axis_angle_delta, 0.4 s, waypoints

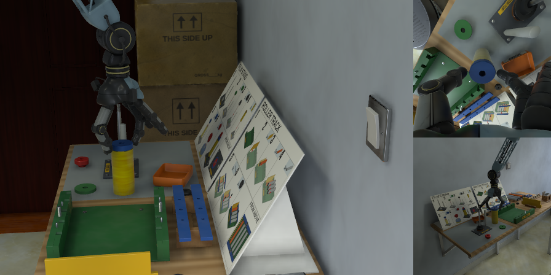R 491 592 143, 0 1 -100, 46 89 1, 65, tips 0 -45 175, 30 124 158, 0 43 178, -30 120 161. Camera 1217 -962 723, -29 90 -32, 95 30 -1

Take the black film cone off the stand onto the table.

position: -0.2 1.7 3.5; rotation: -0.79 0.59 -0.18 0.2; gripper: 6.7; thumb: 0.0 -0.1 0.0; index: 0.0 0.1 -0.1; middle: 0.0 0.1 0.0; ring: 0.0 0.4 -0.3
